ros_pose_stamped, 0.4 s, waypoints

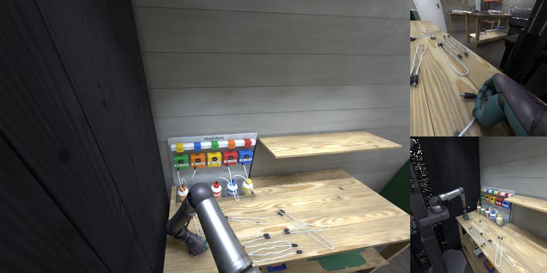R 442 91 -1, 30 -44 -85, -82 -57 0, 0, tips 18 37 104, 20 47 105, 7 43 71, -10 40 63, -21 39 57. Base. Camera 34 144 930, 87 -12 -47, -13 -99 0
pose: {position: {x: 0.4419, y: 0.0913, z: -0.0007}, orientation: {x: 0.853, y: -0.444, z: 0.244, w: 0.128}}
gripper: {position: 0.0000}
thumb: {thumb_x: 0.0182, thumb_y: 0.0369, thumb_z: 0.1045}
index: {index_x: 0.0200, index_y: 0.0473, index_z: 0.1054}
middle: {middle_x: 0.0066, middle_y: 0.0433, middle_z: 0.0706}
ring: {ring_x: -0.0098, ring_y: 0.0402, ring_z: 0.0629}
little: {little_x: -0.0208, little_y: 0.0392, little_z: 0.0566}
base: {forward: 0.0000, left: 0.0000, turn_left: 0.000}

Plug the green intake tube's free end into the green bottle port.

pose: {position: {x: 0.4423, y: 0.0911, z: 0.0089}, orientation: {x: 0.853, y: -0.444, z: 0.244, w: 0.128}}
thumb: {thumb_x: 0.0201, thumb_y: 0.0580, thumb_z: 0.0923}
index: {index_x: 0.0239, index_y: 0.0290, index_z: 0.0913}
middle: {middle_x: 0.0066, middle_y: 0.0434, middle_z: 0.0664}
ring: {ring_x: -0.0098, ring_y: 0.0403, ring_z: 0.0588}
little: {little_x: -0.0209, little_y: 0.0397, little_z: 0.0536}
base: {forward: -0.0001, left: 0.0000, turn_left: 0.000}
